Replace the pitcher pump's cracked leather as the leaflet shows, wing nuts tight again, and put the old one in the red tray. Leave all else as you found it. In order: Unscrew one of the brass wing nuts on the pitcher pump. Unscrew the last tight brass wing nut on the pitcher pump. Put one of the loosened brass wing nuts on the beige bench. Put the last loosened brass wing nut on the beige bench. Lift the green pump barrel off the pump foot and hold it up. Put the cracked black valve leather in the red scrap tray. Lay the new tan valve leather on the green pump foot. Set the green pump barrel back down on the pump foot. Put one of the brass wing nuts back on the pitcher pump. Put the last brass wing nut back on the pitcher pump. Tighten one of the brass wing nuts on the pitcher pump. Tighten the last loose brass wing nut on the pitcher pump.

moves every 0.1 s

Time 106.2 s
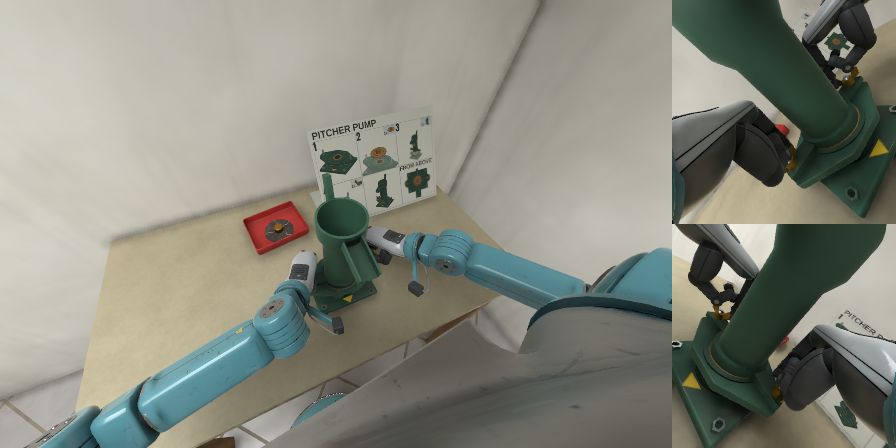C550 R518632336465592516430463561000t521544580i518548624m506544574e611586274 L485633321500594534498534406000t521456580i517450625m506456575e423599240 E472550

L505500495i501505499
L504500494i501505499
L504500494
L503500494
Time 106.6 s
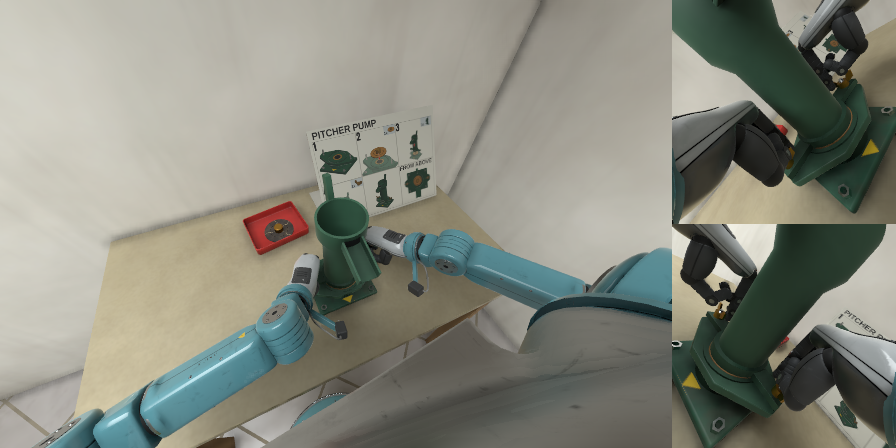C550 R518632336465592516430463561000t521544580i517546624m506544574e611586274 L486633319501594534498534406000t521456580i517450625m506456575e424600239 E472550

L502500493i501506498
Ri499503501 L501500492i501506498
L500500492
Ri499504501 L499501493i501507497
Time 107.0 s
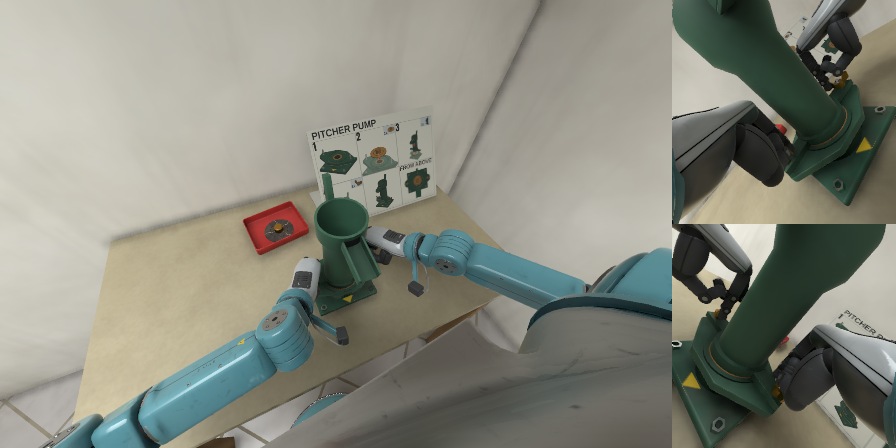C550 R518632335465592516430463561000t521544580i517547624m506544574e611586274 L487633317501594534498534406000t521456580i517451625m506456575e423600238 E472550

L498501494
L497500494
Ri499504501 L501500500i501508497
Li501509497
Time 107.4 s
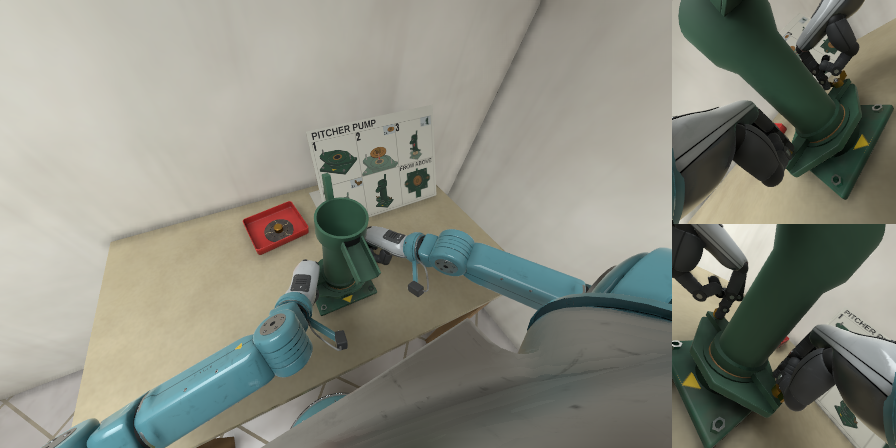C550 R518632336465592516430463561000t521544580i517547624m506544574e611586274 L486633316501594534498534406000t521456580i517450625m506456575e423601237 E472550

Ri499505502 Li501509497
Li501508497
hold
R500500500i499504501 Li501507497
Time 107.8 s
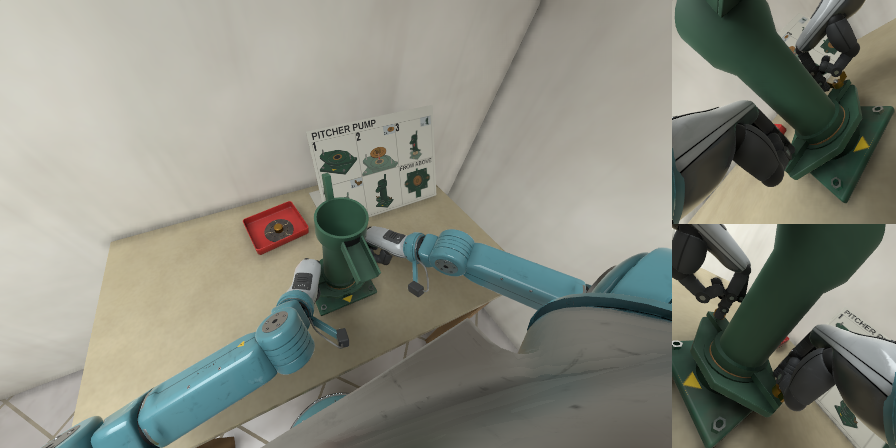C550 R518632335465592516430463561000t521544580i517548625m506544574e611586274 L487633316501594534498534406000t521456580i517453624m506456575e424601237 E472550

R500500499
R501501497i499504501
R503501498i499503501 L498500498
R503501504i498505501 L495500494
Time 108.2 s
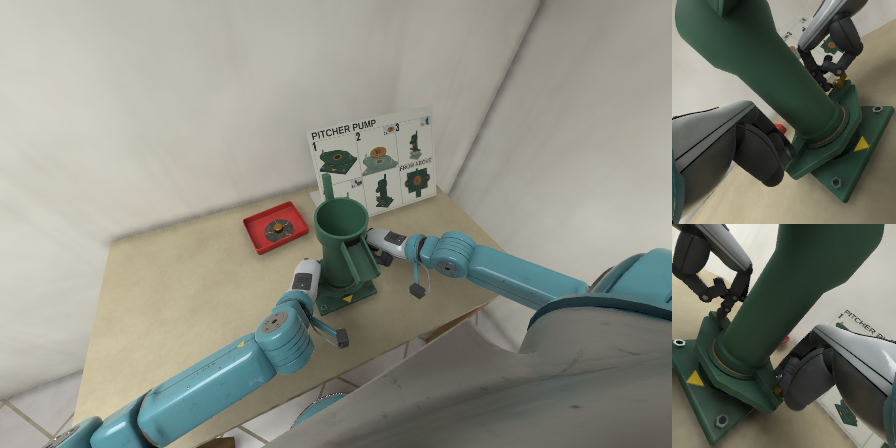C550 R518633335465592515430463561000t521544580i517552626m506544574e612586273 L487633316501594534498534406000t521456580i517452624m506456575e423601237 E472550

R503500508i499502501 L492500492
R504500509i499502501 L492500494i501506497
R505500510501501499500i499503501 L493500496
R507500510i500501500 L493500497
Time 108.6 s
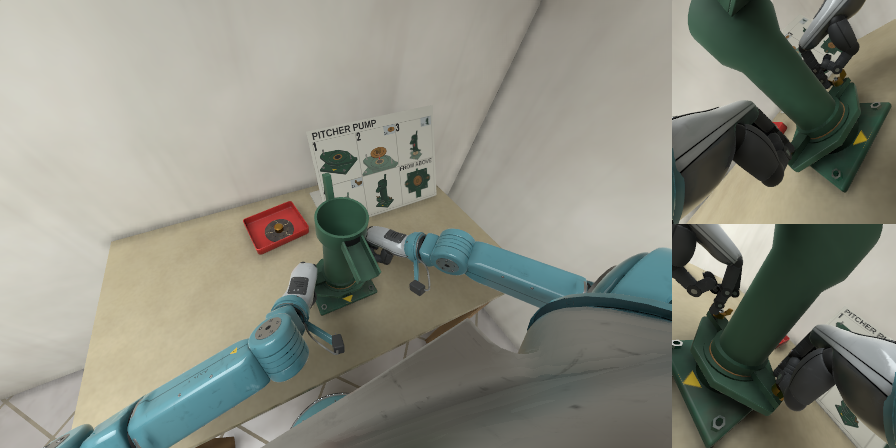C550 R518633336464592515430463561000t521544580i517549625m506544574e612585275 L485633314502594534498535406000t521456580i517450625m506456575e422601236 E472550

R508500511i500499500 L492500497i500505498
R509500511 L492500498i502512495
R510500511 L492500498i502513495
R512500512 L491500499i503515494
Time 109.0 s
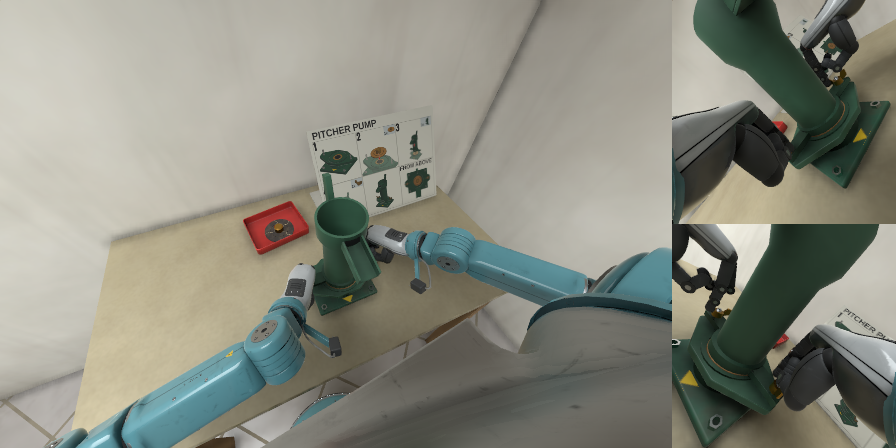C550 R519633337464592514430463561000t521544580i518549625m506544574e612585276 L484632313502594535497535406000t521456580i517450625m506456575e421601235 E472550

R512500512 L490501499i503516493
Li503516493
Ri499498499
hold
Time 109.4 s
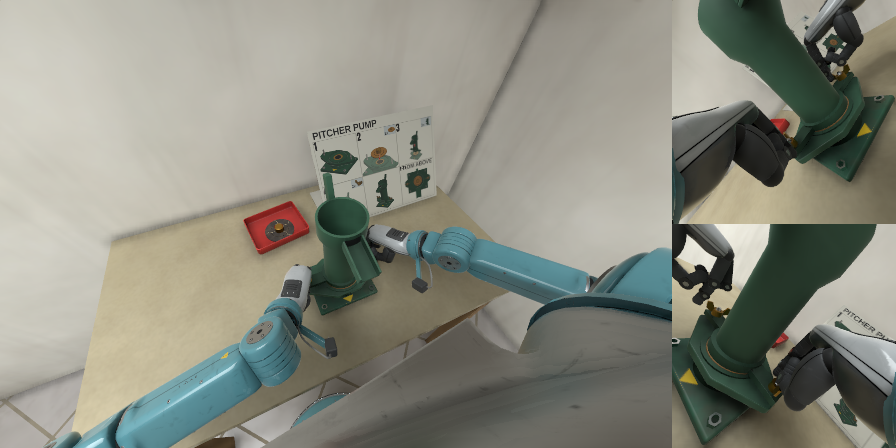C550 R520633337464592515430463561000t521544580i518549625m506544574e614584277 L482633313501594534498534406000t521456580i519463619m506456575e420601234 E472550

Ri498497499 Li499496502
Ri498500500 Li498492504
Ri498499500 Li498491504
Ri499497499 Li499493503
Li499493503
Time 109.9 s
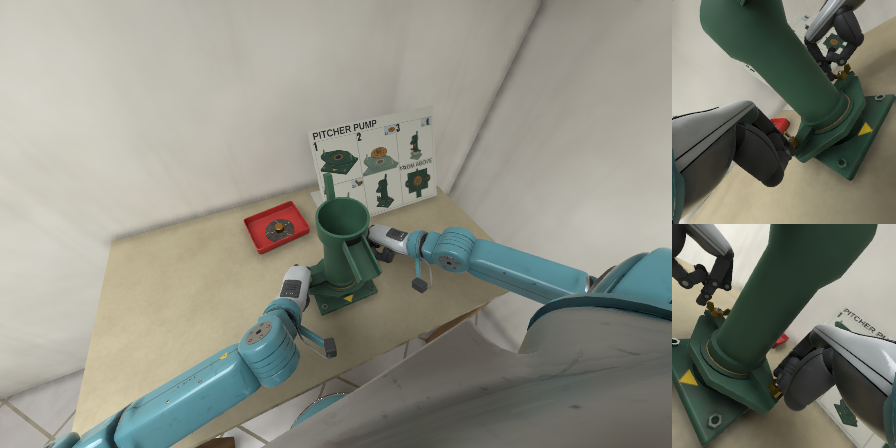C550 R520633337464592515430463561000t521544580i517549625m506544574e614584277 L482633313501594534498534406000t521456580i518457623m506456575e420601234 E472550

Ri499497499 L501496503
L501486505i499493502
Ri500496499 L498481511
L494489521i499494502e497490514
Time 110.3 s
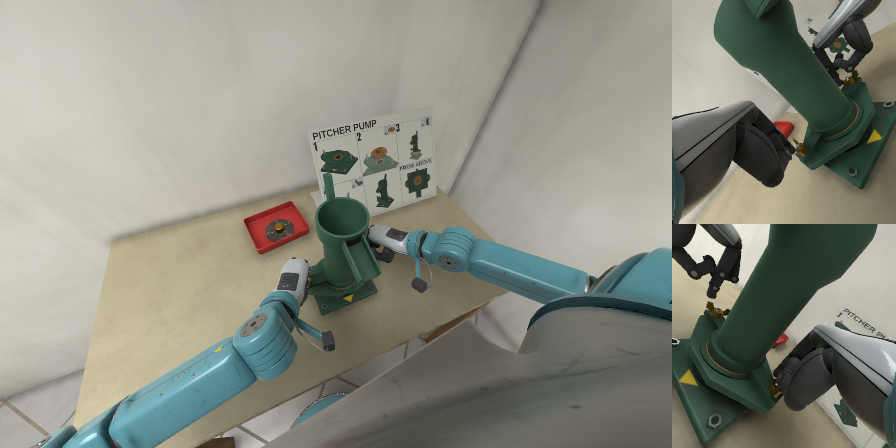C550 R520633337464592514430463561000t521544580i517549625m506544574e613584277 L481628315501594534498534406000t521456580i518454624m506456575e419600236 E472550

L493503523
L496513515
L500516506
L504510505i500499500
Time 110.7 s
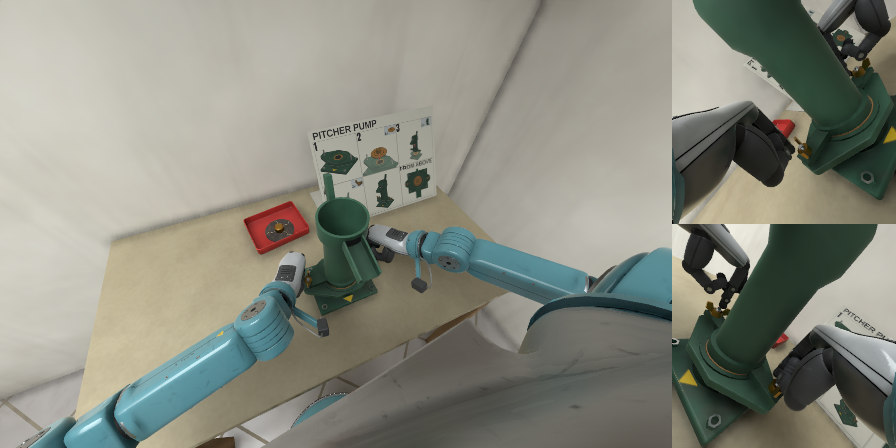C550 R520633337464592515430463561000t521544580i517548625m506544574e613584277 L479632320501594534498534406000t521456580i518453624m506456575e419598238 E472550

Ri500496498 L507503507
L510500507
Ri500495498 L511500504
Ri499499499 L510500503i499498501
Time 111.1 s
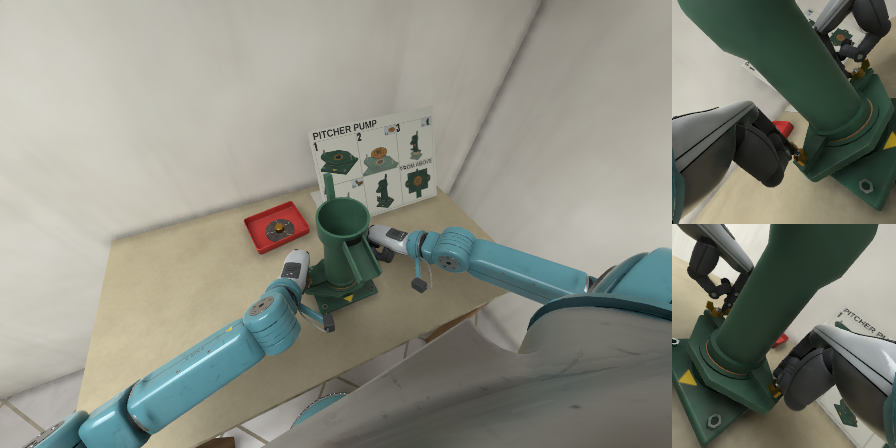C550 R520633338464592515430463561000t521544580i517548624m506544574e614584277 L481633322500594534499534406000t521456580i518455623m506456575e422599239 E472550

L510500502
Ri499498499 L511500502
Ri500496499 L512500502i499495502
Ri498501500 Li499494502
